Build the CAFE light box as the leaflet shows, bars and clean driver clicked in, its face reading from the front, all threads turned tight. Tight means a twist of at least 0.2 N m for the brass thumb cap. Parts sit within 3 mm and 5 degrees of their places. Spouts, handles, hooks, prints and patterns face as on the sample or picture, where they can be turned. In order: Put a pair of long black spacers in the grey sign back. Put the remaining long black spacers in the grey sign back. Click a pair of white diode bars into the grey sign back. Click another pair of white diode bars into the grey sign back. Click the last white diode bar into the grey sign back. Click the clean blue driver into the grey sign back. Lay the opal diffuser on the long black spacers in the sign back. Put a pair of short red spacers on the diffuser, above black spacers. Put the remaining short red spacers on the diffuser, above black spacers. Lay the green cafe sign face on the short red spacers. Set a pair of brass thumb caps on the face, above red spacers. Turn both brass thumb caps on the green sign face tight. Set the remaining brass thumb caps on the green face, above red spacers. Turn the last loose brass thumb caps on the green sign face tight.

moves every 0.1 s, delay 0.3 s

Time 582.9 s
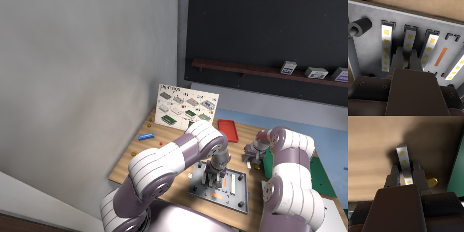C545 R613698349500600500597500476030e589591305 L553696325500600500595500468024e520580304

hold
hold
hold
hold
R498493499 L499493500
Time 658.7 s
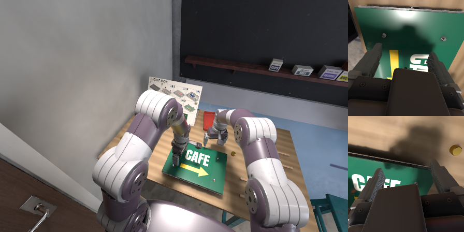C545 R559675366500600500600500502094e556579309 L509675347501600501548499588094e489560313

B542525573
B545527577
B546528580
B546528580
B545527578
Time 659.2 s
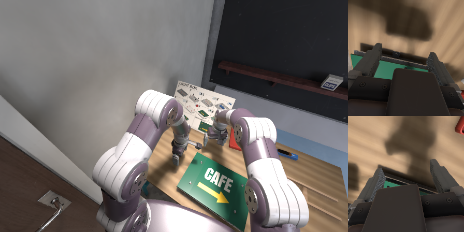C545 R559675365500600500600500502094e556578308 L509675346501600501548499588094e489560312

B543525573
B539523567
B535520559
B529517549
B522512538
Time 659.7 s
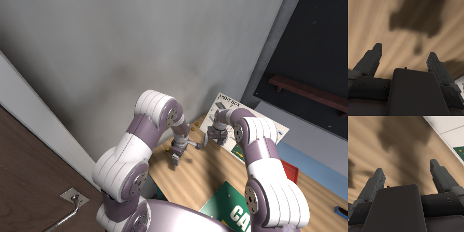C545 R559675364500600500600500502094e557578307 L509675345501600500548499588094e489560310

B515508526
B508504513
hold
hold
hold
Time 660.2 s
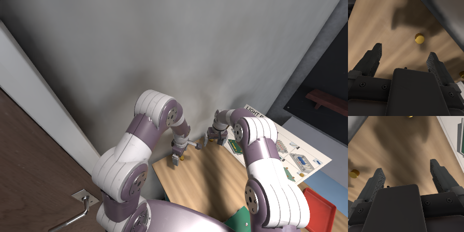C545 R560675364500600500600500502094e557578306 L509675345501600501548499588094e490559310

hold
hold
hold
hold
hold
